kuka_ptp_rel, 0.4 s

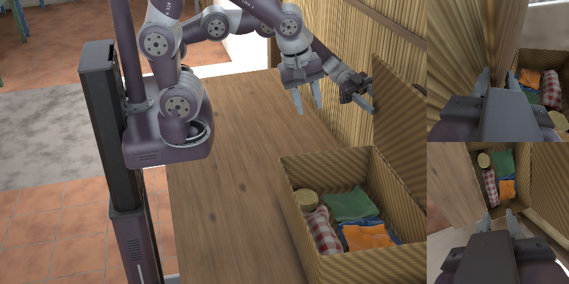R joints 14 -11 18 120 4 40 -102, 370 -254 474, 24 -2 -97, 97 -8 24, 36. L joints -6 70 10 56 -82 -62 28, 655 -67 330, 32 -91 -26, -92 -24 -29, 38. Torso joints 889. Base. Camera 29 -1181 1011, 9 83 -54, 99 -15 -8

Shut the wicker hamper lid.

L: PTP_REL {A1 -0.07, A2 -4.74, A3 4.66, A4 5.22, A5 2.46, A6 -1.19, A7 -13.65}
L: GRIP(34.9)
